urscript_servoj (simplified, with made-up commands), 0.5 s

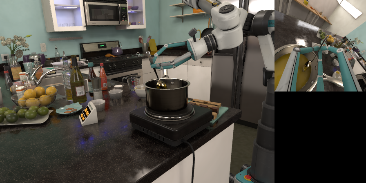R joints 116 9 -120 90 -129 96 17, 713 -113 252, 75 -57 -34, -54 -82 18, 0, tips 0 -8 198, 3 2 198, -3 2 199. Torso joints 407. Base. Camera 1134 529 371, -45 -85 -28, -87 48 -5
servoj([2.0251, 0.1534, -2.0947, 1.5748, -2.2436, 1.6771, 0.2931])
rq_move(255)
set_thumb([0.000, -0.008, 0.198])
set_index([0.003, 0.002, 0.198])
set_middle([-0.003, 0.002, 0.199])
set_torso([0.407])
set_base([0.000, 0.000, 0.0000])

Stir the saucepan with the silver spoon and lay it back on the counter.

servoj([2.1469, 0.2176, -1.9876, 1.5010, -2.0856, 1.7506, 0.1993])
rq_move(195)
set_thumb([0.000, 0.015, 0.188])
set_index([-0.028, -0.016, 0.180])
set_middle([0.028, -0.016, 0.180])
set_base([0.000, 0.000, 0.0001])
